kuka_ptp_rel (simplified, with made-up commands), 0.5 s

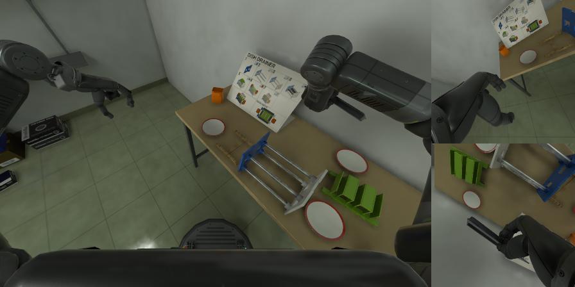R joints 90 53 -77 111 52 -115 -78, 485 -382 342, 53 -82 -20, -11 17 -98, 0, tips 15 39 124, 23 53 124, 6 53 124, -10 43 56, -22 42 51. L joints 60 66 -37 102 86 -78 -7, 480 336 292, 0 0 -100, -82 57 0, 61, tips 15 -8 124, 23 -85 125, 6 -84 125, -10 -40 66, -22 -39 59. Torso joints 306. Base. Head 0 52. Camera 82 0 628, 59 0 -81, 0 -100 0

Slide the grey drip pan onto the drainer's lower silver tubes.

R: PTP_REL {A1 -0.04, A2 -0.01, A3 0.05, A4 -0.01, A5 -0.03, A6 -0.01, A7 -0.02}
R: SET_little({little_x 0.4, little_y -1.3, little_z 1.9})
L: GRIP(61.1)
